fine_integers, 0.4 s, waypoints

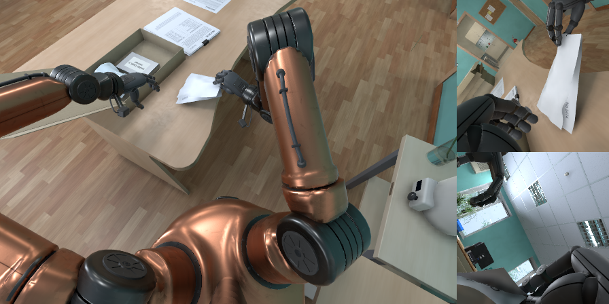R 557 -117 865, 73 43 -53, 33 45 83, 0, tips 14 32 105, 18 43 106, 3 40 106, -10 38 102. L 536 106 885, 12 -13 -98, -65 74 -18, 60, tips 12 -3 104, 18 -76 105, 3 -75 105, -11 -76 102. Camera 41 -16 1401, 43 -12 -90, -26 -97 0
55717,-11718,86525,9242,21427,10485,0,1362,3186,10539,1820,4285,10563,333,3989,10571,-1038,3825,10249,53552,10597,88451,-10888,28594,-2482,6000,1243,-287,10432,1808,-7565,10514,323,-7528,10518,-1064,-7582,10213

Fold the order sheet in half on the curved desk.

54357,-13744,81935,9059,19270,13212,0,1276,3913,10255,1793,3900,10411,369,3826,10472,-1038,3819,10249,53556,10597,88449,-10889,28594,-2478,5978,1239,-248,10427,1805,-7584,10513,327,-7610,10517,-1061,-7587,10209
